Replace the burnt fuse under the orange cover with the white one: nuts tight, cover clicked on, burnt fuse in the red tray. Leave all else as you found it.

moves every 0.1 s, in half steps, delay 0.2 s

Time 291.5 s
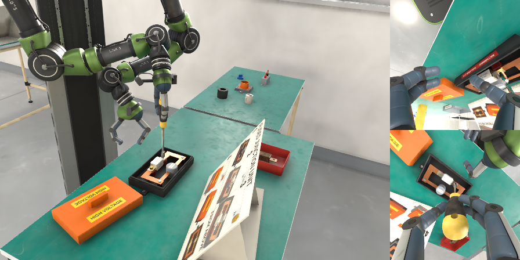C529 R480617483501600501475499597022t500479645i512515646m488520645e391579487 L450652488502591459600500506049t500534633i512467635m488467635e494573562

R498480501 Li500503496m500502496
R498470501 Lt500498499i500503499m500503499
R498456501t500528486i500479491m500478492 Lt500499499i500501499m500501499
R494440485499498498500 Lt500496499i500502499m500502499
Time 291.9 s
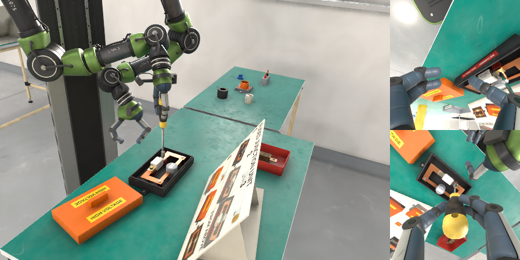C529 R479617482500600501471499596022t500479645i512515646m488520645e390579487 L450652488502591459600500506045t500532630i512469631m488469631e494573562

R481440457498494501500 Lt500497500i500503500m500503500
R475446417498490501500 Lt500498500i500501500m500501500
R467460379500488500500 Li500502500m500502500
R459476354500484500500 L497498492i500501500m500501500
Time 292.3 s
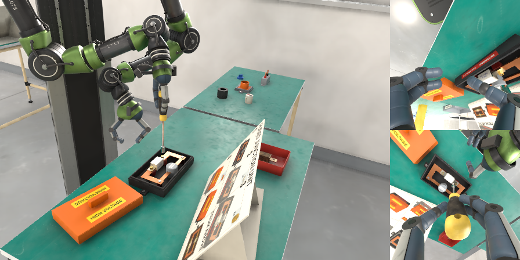C529 R479608480501600501470500595021t500480644i512516646m488521646e391579487 L450652488502591459600500506040t500528629i512472630m488472630e494573562

R455486342498482501500 L494492482502504499500
R456488340498480501500 L490490458506510501500
R454490341497480500500 L483488428510520500500
R455488342497482500500 L478492398517530500500
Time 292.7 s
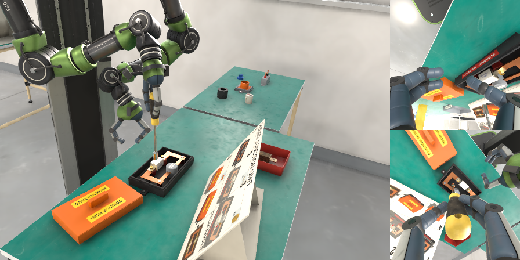C529 R474603459501600501462499592021t500480644i512516646m488521646e387580481 L450652487502591459600500505038t500528629i512473630m488473630e493574562

R455488342497482500500 L475494373522542496500
R458488350497484500500t500526488i500478490m500476491 L473494357525552494500
R462490365497488500500 L473496349529560492500
R470492393497492500500 L471496348529562489500
